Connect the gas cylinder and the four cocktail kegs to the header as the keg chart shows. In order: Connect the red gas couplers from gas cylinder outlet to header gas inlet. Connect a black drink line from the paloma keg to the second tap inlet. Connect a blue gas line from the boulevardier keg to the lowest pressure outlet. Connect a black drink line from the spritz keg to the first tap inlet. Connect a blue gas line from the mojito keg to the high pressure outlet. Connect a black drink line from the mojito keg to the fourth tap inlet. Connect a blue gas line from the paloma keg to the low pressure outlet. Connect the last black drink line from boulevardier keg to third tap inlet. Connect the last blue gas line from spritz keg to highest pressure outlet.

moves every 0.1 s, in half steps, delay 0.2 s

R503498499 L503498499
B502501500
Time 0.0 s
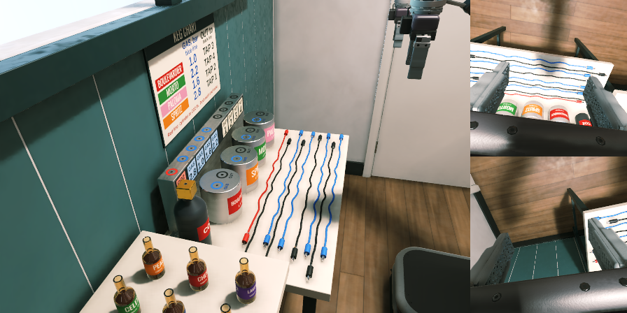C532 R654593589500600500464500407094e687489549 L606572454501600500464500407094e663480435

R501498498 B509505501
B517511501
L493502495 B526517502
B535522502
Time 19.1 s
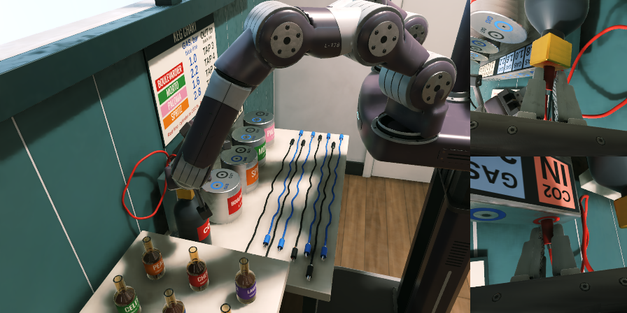C532 R449627448430563467543501410014e544553482 L463623425478564573404498472014e514530391

R505510504 L499506502
R505500504 L499498502
R506494502 L499494502
R506492502 L501494503
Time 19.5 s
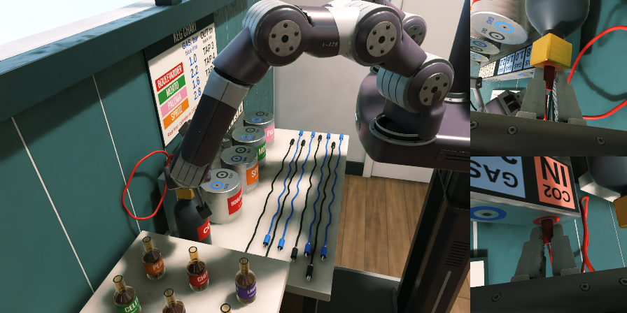C532 R449627448433566467544500410014e543548482 L463622425479566572404500472014e515528392

hold
hold
hold
R506496502
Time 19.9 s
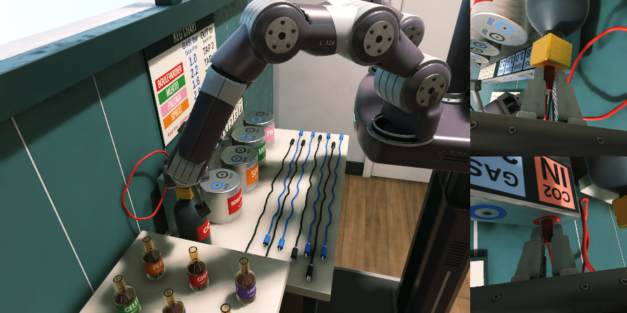C532 R449627448433567468544500410013e542547481 L463622425480567572404500472014e516527392

hold
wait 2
R504498501
hold
hold
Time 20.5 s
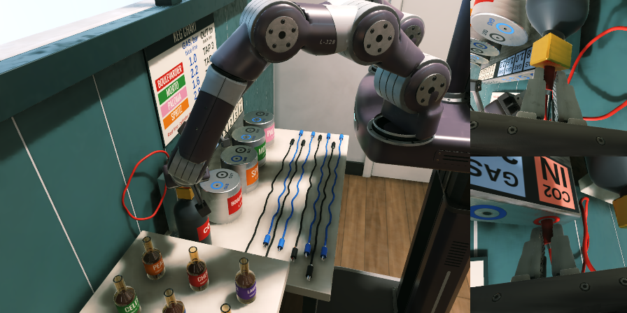C532 R449627448433567468544500410013e543547481 L463622425480567571404500472014e516527393

hold
R504498501500500500521 L501494503501500503520
hold
hold
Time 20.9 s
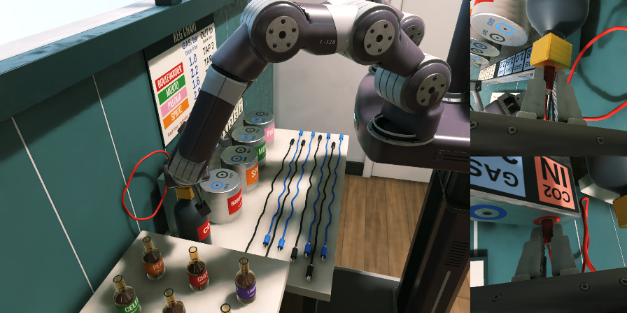C532 R449626448433567468544500410025e542547481 L463622425479567571404500472032e516527393

hold
R504498501
R516490508 L505492491
R534478517 L509484476
R563466531504500500500 L519474452498498499500
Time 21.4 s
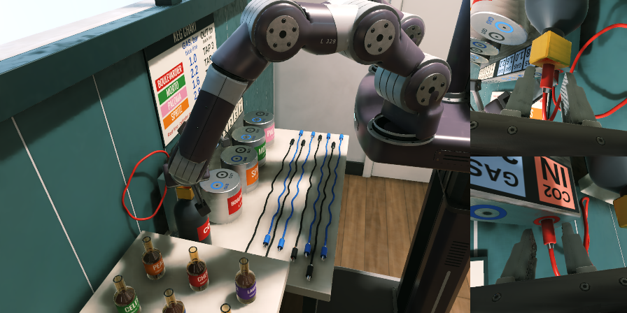C532 R449626448433567468544500410034e543546482 L463622425479567572404500472034e516527392

R591460548513498494500 L527470431496494500500
R608468563526496489500 L533476425488486504500
R611482578538494485500 L541494432477474504500
R607502589544494481500 L549524457464472499500
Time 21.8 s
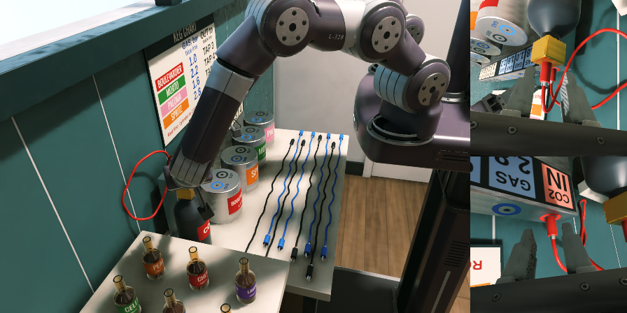C532 R463620456435570471544505411034e555533486 L466617414477568570405499469034e521521386

R602518597545492477500 L555552485455480495500
R596534600545492472500 L555566506452494492500
R593542603546492471500 L553568518450504491500
R593544603544490470500 L548564521450510491500
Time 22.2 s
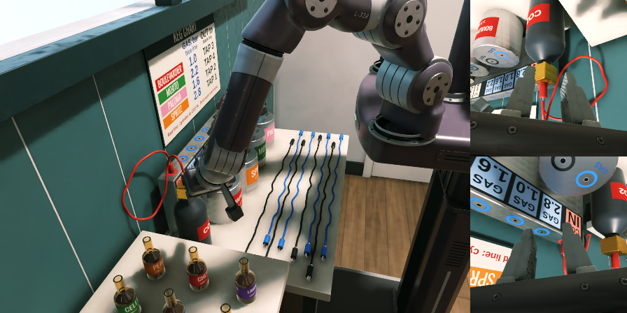C532 R484621474446584491551525417034e559519488 L476624406468583546411489457034e526514391

R595542603541490471500 L545558522450514489500
R596540602539488470500e478498517 L541550520452518490500
R596540602538488470500 L540548520452522490500
R593540603536488467500 L536546518454524491500
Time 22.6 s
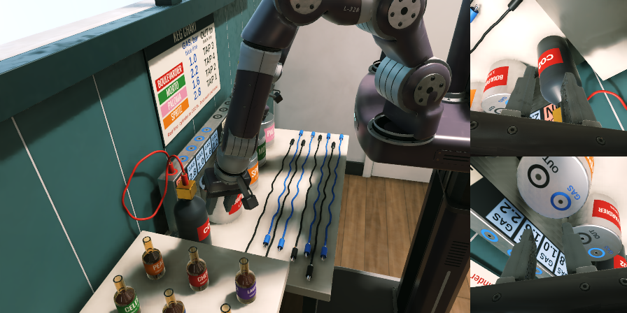C532 R504631497465592517564537433034e556516492 L486638411477597513406482472034e525517405

R593542603535488464500 L534546517457524490500
R594540601532490461500 L530542516457524490500
R594538601530492460500 L531540514456524492500
R595536599529492460500 L529540513458526492500
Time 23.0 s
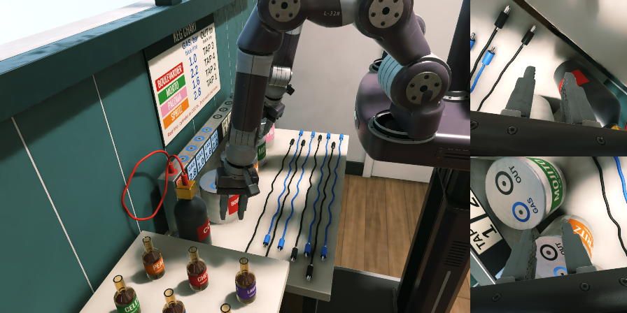C532 R520638515482592535577535446034e551520497 L492647413484598489402483492034e519524419

R595536599524492460500 L525540514458526492500
R589544597522494459500 L523542513455524493500
R580558593520496459500 L519542512455524495500
R558578578518490460500 L513546510458522497500
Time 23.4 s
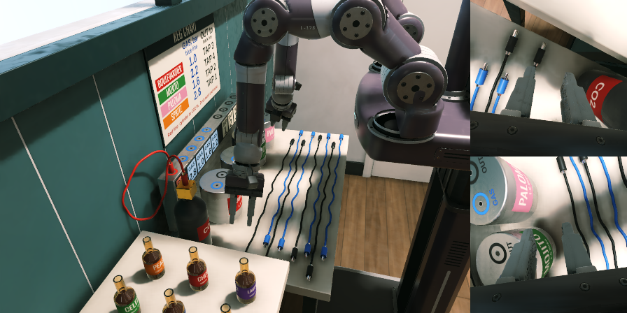C532 R538646536504586550588521456034e546530507 L497655416485591462402490515034e517536436

R530596561516484465500 L507552509460520497500
R506592539513484477500e473618515 L502552507470514499500e506560539
R495570519508490490500 L499546504487506501500
R493540506503496497500 L498532499
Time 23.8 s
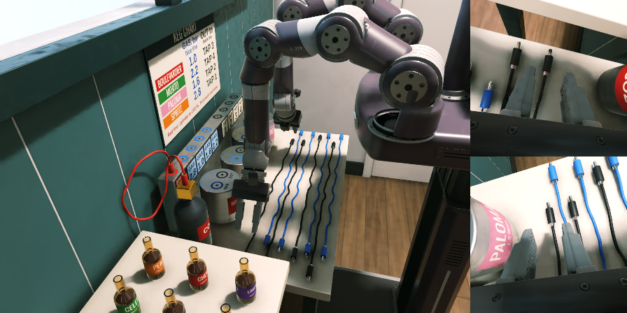C532 R547663551522576561594501465034e540553514 L499666418480577439405500532034e519554449

R496514499
L503502499
hold
hold
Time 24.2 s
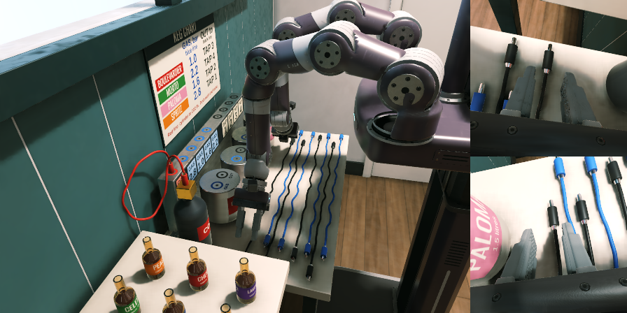C532 R546671552522574563595500467034e539560514 L499671418479575437405500533034e519559450

hold
R500498500
R499498497 L501498498
hold
hold
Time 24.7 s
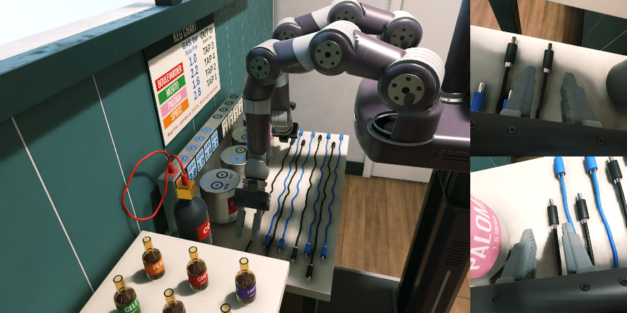C532 R545671552522574563595500467034e539559514 L499671418478575437406500533034e519559450

L501498498
hold
R505500504500500500491 L500500494500500500494
R518510515 L499510480
R528518528500502500500 L494520466499498502500
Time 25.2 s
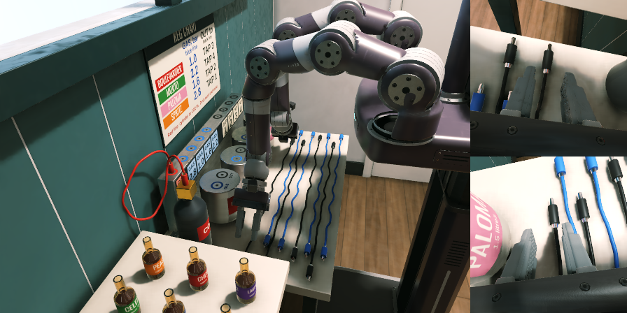C532 R545671552522574563595500468029e539560514 L498671418478575437406500533028e518559450

R529522537 L491524458
R520522536502502501500 L489524461497498501500
R511522521501502503500 L494522476
R504522506 L499520491
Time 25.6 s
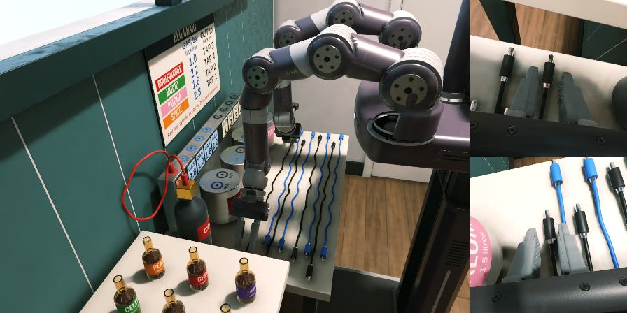C532 R550676559523574563594500466025e541564521 L497676410479574436405500531028e515564444

R503516499500500500500 L501516498
R503510499 L502512501
hold
hold
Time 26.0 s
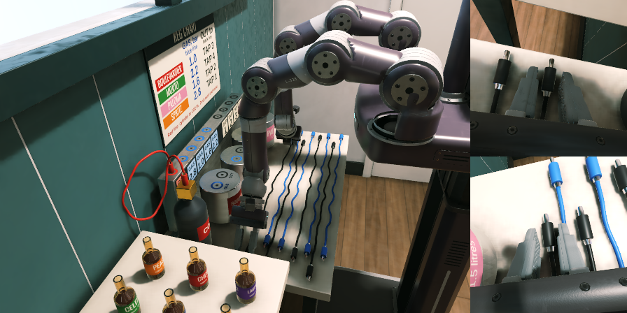C532 R550679560523574563594500466025e542567522 L496680409479574436405500531028e515568443

hold
R502504501499500502475 L500500500502500501472
hold
L502500501500500500500
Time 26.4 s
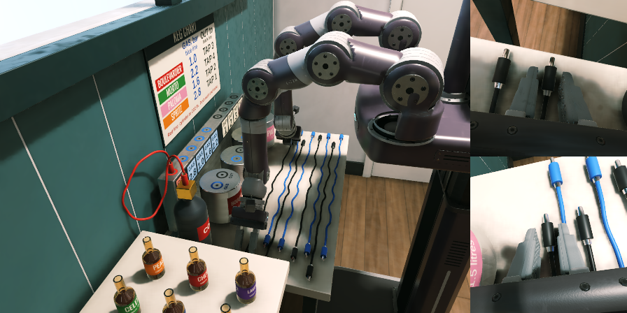C532 R550679560523574563594499466015e542568522 L496680409479574436405500531015e515568443

R500500500
hold
hold
hold
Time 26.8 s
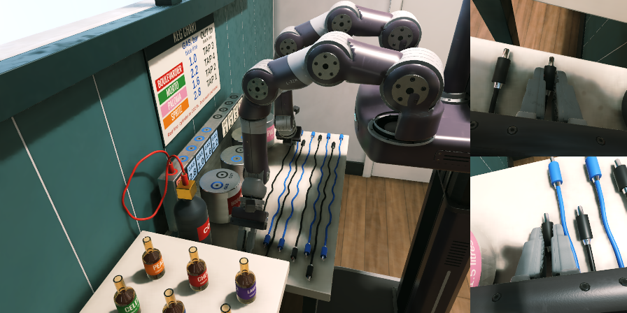C532 R550679560523574563594500466013e542568522 L496680409479574436405500531014e515568443

hold
R501486498 L506480502
R502470494497502503500 L510456506504498501500
R504458489486510509500 L515422517513494505500
R508454484475518516500 L518398531524488509500
R506454485469524520500 L515394555534488513500
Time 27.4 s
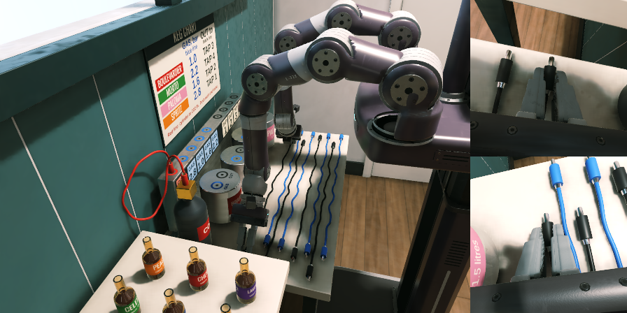C532 R550675559522576562594501465013e542561523 L497675410479575438405498531014e516558444

R502454488467528524500 L509404581539490515500
R498456493469528524500 L499422603541494516500
R498456495470528527500 L491438617545496517500
R496458499472528528500 L488450624547494516500
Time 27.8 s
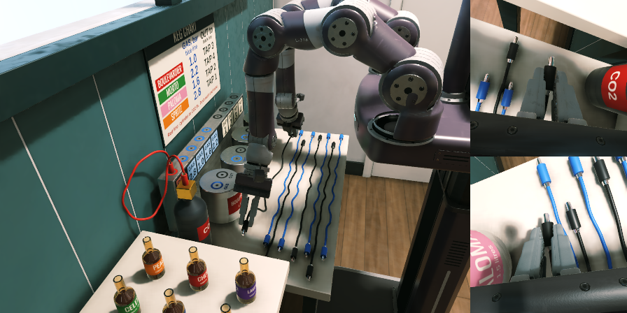C532 R551666557518590540586505449014e548544532 L499654424474586456404482522014e524533445

R494458504474530529500 L486454630549494512500e537450514
R492458510476530529500 L485456632550494509500e532460512
R489460513478528530500 L487456632549494506500
R488464515477528532500 L488454630550492504500
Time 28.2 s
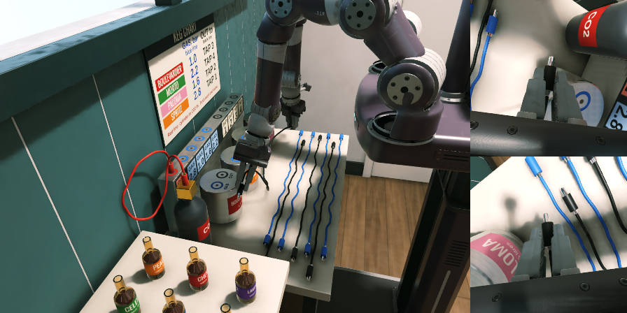C532 R549656558504598517570510429014e558532540 L496643453465593487406466507014e532522448

R486462518479528533500 L488450630549494502500
R484464524479528533500 L488450630548494497500
R482466530478526534500 L488450630547494495500
R479468533480524535500 L488450630548494493500
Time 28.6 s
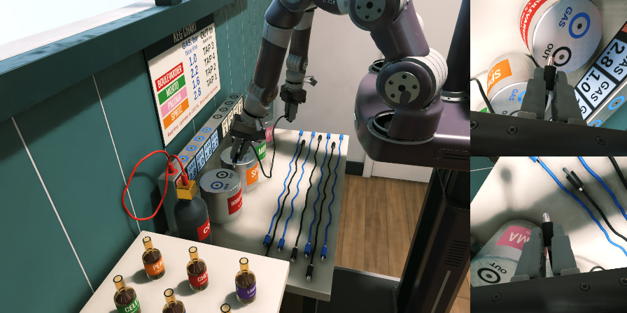C532 R546650561486599504554511416014e569525547 L494635476463592512407464492014e539519449

R475468536481524538500 L490450631547496490500
R470466533480520540500 L490450631546498488500
R466466532478516539500 L488454630544498487500
R457468528478512541500 L484462631542500486500e485538528
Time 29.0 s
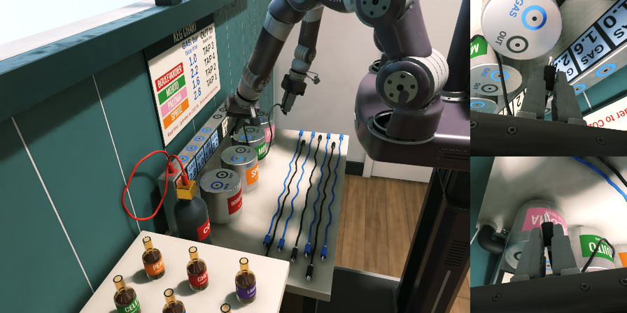C532 R541643568461592495535509407014e578525554 L492626503468587538406475478014e541521451

R448474523480508541500 L479470631540500485500
R438480510481504538500 L477480632540502485500
R432488497483500532500 L474486627539502487500
R440496488490498520500 L477494598526502493500
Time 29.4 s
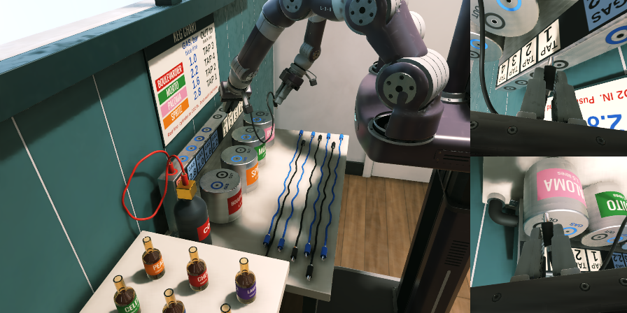C532 R532637574437576485526503404014e581531560 L488620530476576560404491472014e537530458

R458502486496498509500 L482498564
R478500489 L492496531504500500500
R494498493
hold
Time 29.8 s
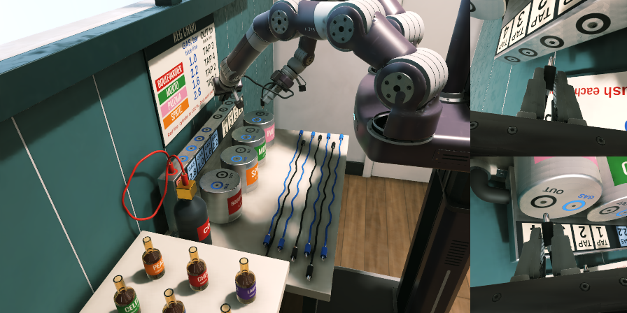C532 R520637573428567480527500404014e577535560 L484620548480568571404500473014e533539464

hold
hold
hold
R501498496
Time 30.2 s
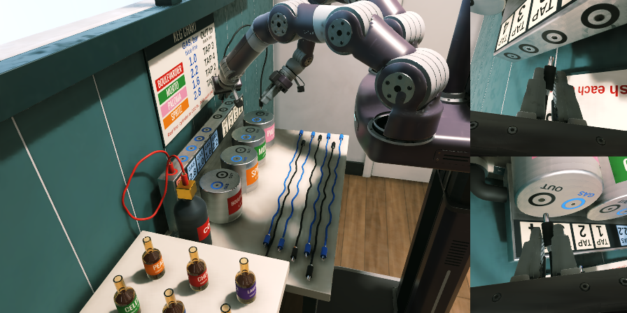C532 R520637573428567480527500404014e577536560 L484619548480567571404500473014e533540464

R502498494 L501498496
hold
hold
L501498496
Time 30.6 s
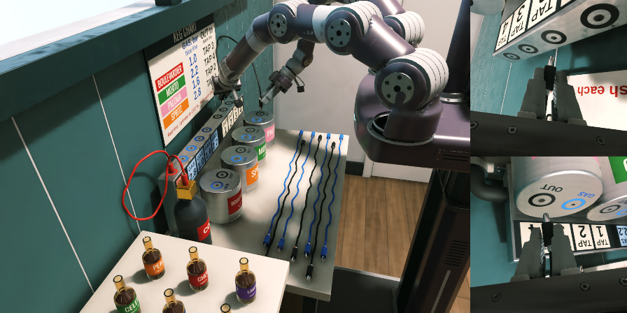C532 R520637572428567480527500404014e577535560 L484619549480567571404500473014e533540464

hold
hold
hold
R498506499 L503510497
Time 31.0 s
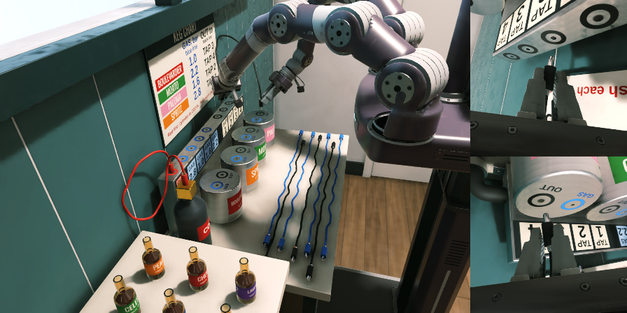C532 R520637572428567480527500404014e577536560 L484619548480567571404500473014e533540464

R497514501 L505522498
R497518501 L505528498
R499516502 L503526499
R501516498 L501522496
R501516496 L501518496
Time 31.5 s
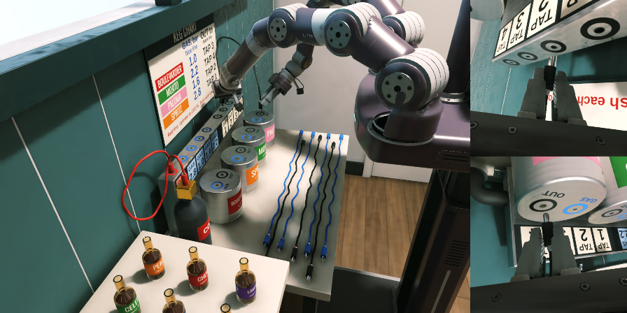C532 R520640573428567480527500404014e577539561 L484624549480567571404500473014e533544465

R501516496 L501516496
R501516498 L501522496
hold
R501508496 L503514497
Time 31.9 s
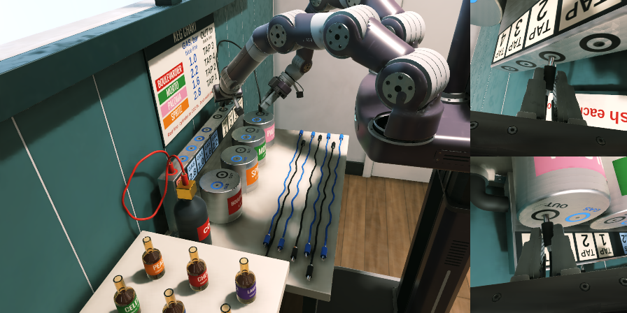C532 R519644573428566480527501404014e576543562 L484627548480567572404500473014e533547465

hold
L503510497
hold
R501514496 L503522497
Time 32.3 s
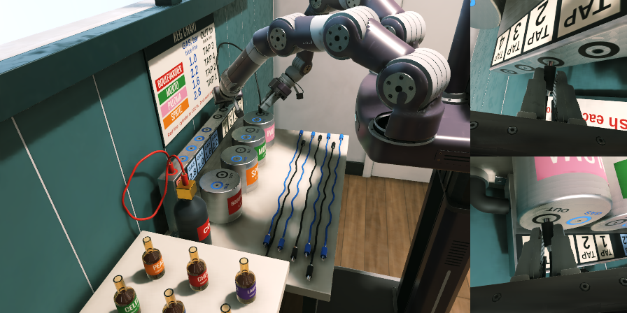C532 R519644573428566480527500404014e576543562 L484628549480566572404500473014e532548465

R501524496 L506536496
R501530496 L506548496
R501534496 L506556496
R501536496 L507558494
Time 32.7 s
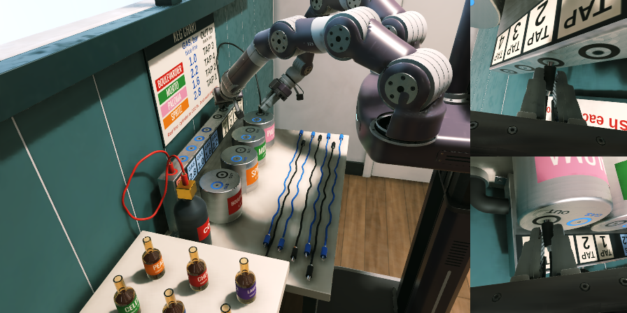C532 R520645573426564481527502404014e576545563 L484628549478564574404499473014e533551465

hold
hold
hold
hold
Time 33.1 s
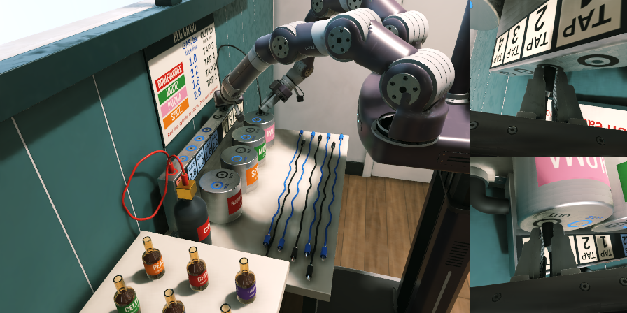C532 R519646573426564480527502404014e576547563 L484630548479563574404500473014e532552465

R501516496 L505526498e502502505
R501504496 L503508499e504490501
R501498496e496488494 L503498499e501482503
R501494496e497490490 L503492499
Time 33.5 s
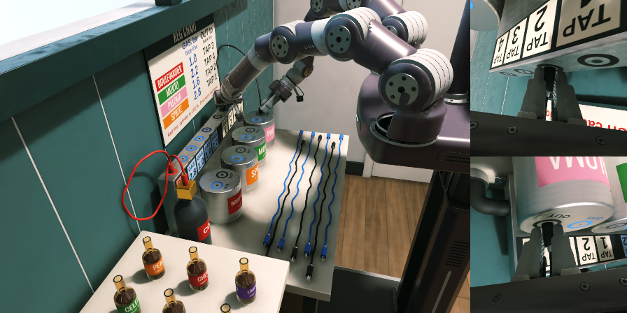C532 R519646573427565480527501404014e576545563 L484630548480566572404500473014e533551465

hold
hold
hold
R503492497 L504496495
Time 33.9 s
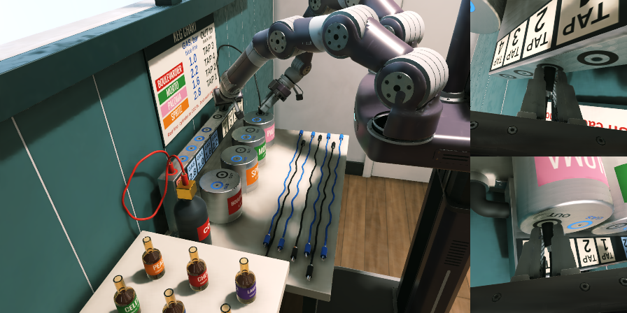C532 R519646573429567480527500404014e576544561 L484630548480568571404500473014e533549465

hold
hold
hold
hold
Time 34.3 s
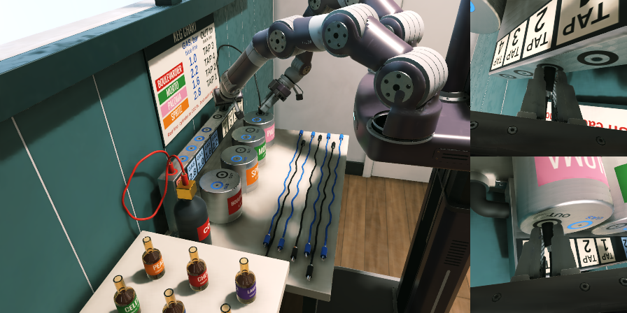C532 R519646573429567480527500404014e576544561 L484630548480568571404500473014e533549465

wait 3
R503494497499500502520 L504496495500500500520
hold
hold
R501500496
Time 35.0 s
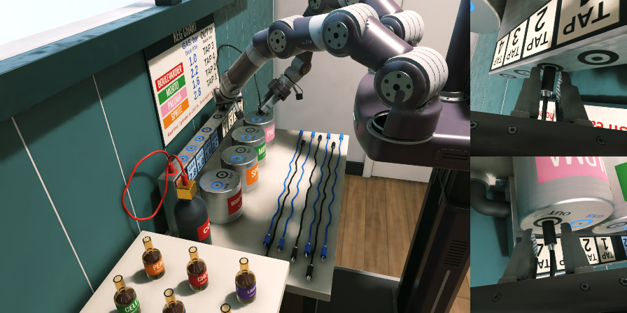C532 R519645573428567480527500404034e576543561 L484629548480568571404500473034e533549465

R503498499 L500498494
R518486503 L507488477
R538474506501500498500 L514474454
R562466505505500493500 L522464421494498504500
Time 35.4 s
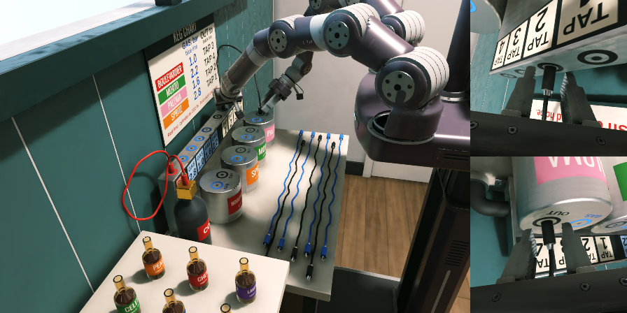C532 R521645574428567480527500404034e577543562 L484629547480568571404500473034e533547464

R574470503510498485500 L530464396486498508500
R571488500518494470500 L533478377477496515500
R562506496525490458500 L533496371466496521500
R553518491527488453500 L532520373456498524500
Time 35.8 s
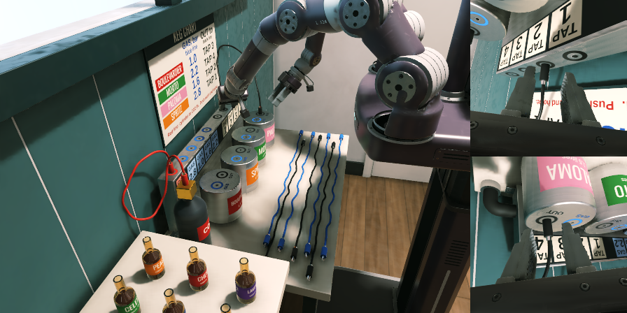C532 R534640575436575484528504404034e584532561 L490622528475572565405492471034e540533453

R549522489527486453500 L531536375452500524500
R548526486529482453500 L533550376446504522500
R544528485528480455500 L534554378443508519500
R541528484528476455500 L535554383440510515500
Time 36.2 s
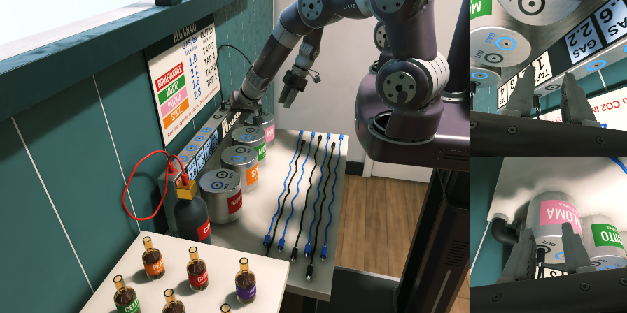C532 R545644573465593496540511409034e579526555 L496628503462583540408468478034e549528445

R538528485529474458500 L533552386438512510500
R536528486531472458500e468506483 L533550388438512506500e484494541
R533530487530472460500 L532548390438512500500
R534530485529472460500 L533546393438512495500
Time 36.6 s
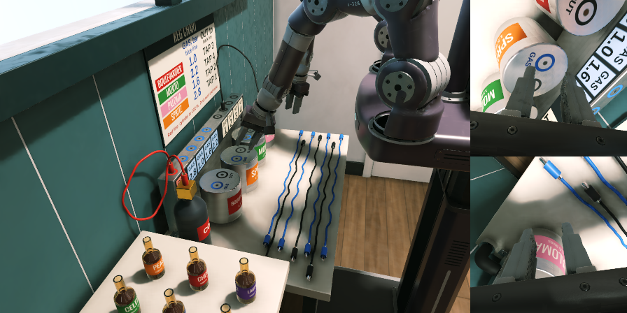C532 R553651571495599514562514423034e570526550 L503640477457590503410457506034e550526449

R528528487530470462500 L535546393437512491500
R525526490530468462500 L534542395439512485500
R523528492531466465500 L536542396441508479500
R520530493532464467500 L535546398444504474500
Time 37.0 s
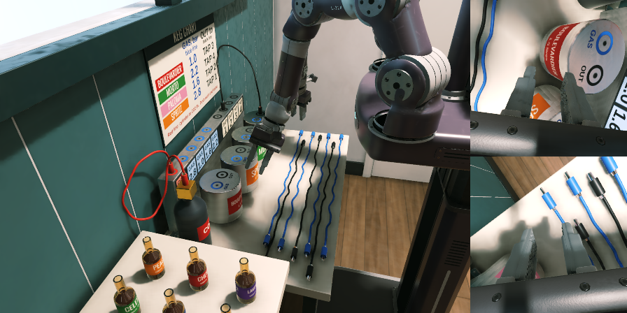C532 R558656570513594532578510438034e560534543 L509648459462588473409469528034e545531458

R515530495531464469500 L534552402448500469500
R510534497530466473500 L528568412452496464500
R505538498528470479500 L521578429461494463500
R501542498518482488500e457572490 L512570458478494474500
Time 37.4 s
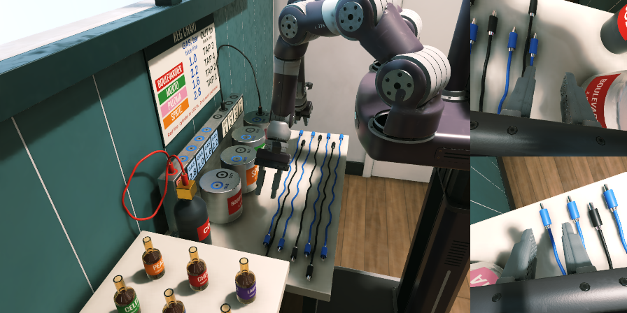C532 R562664569522578558593502463034e552548535 L516662437483577438406506534034e536546462

R498538499e451554511 L502550484
R500524500 L498526499498500499500
hold
hold
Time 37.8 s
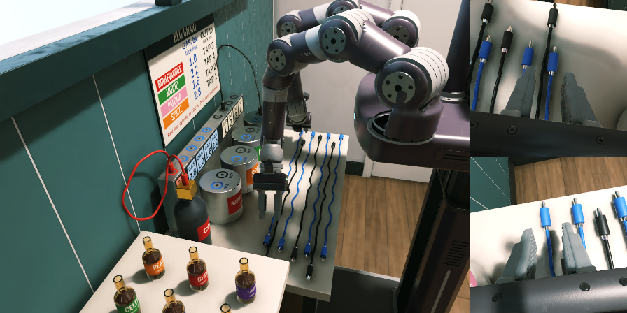C532 R561671569521574563595500468034e545559534 L516671434490573433406516531034e532560462

hold
R501508515500498500494 L495508481502500501491
R502518533 L488518463502502501500
R509524542 L487524456
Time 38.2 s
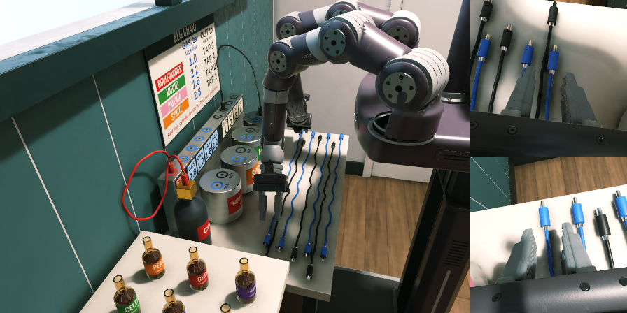C532 R561671571521574564595500469028e545560536 L516671433490574433406515531025e532561462

R513522539 L488524459
R510522523502500501500 L493524474
R504520506 L498522489500502500500
R501516498 L499516497
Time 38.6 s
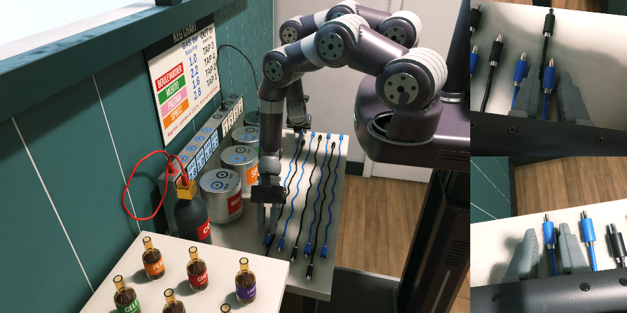C532 R563677578521574564595500469028e549565542 L514677425490574433406516532025e528565457

R499510497 L501512498
R501504498
hold
hold
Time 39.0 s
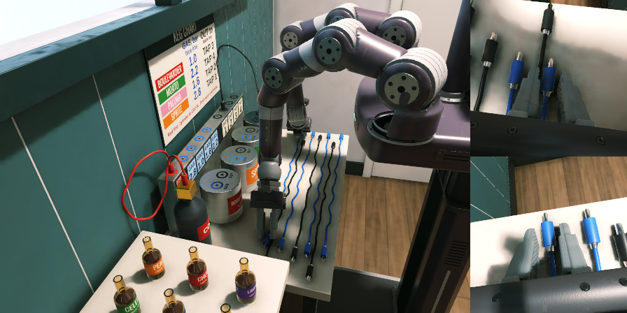C532 R563679578521574564595500469028e549568542 L513679425489574433407516532025e528568457

hold
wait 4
R501498498500500500472 L502500501500500500475
L502502501
hold
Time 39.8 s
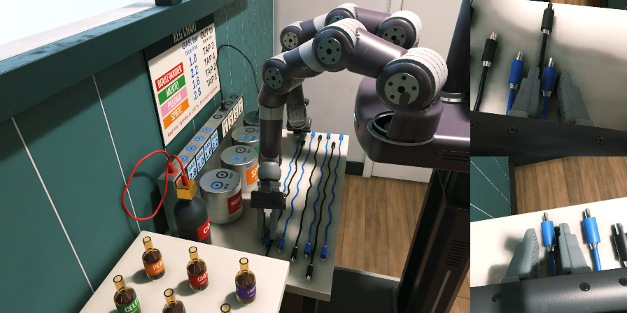C532 R563679578521574564595500469028e549568542 L514679425489574433407516532020e528568457

hold
hold
hold
hold
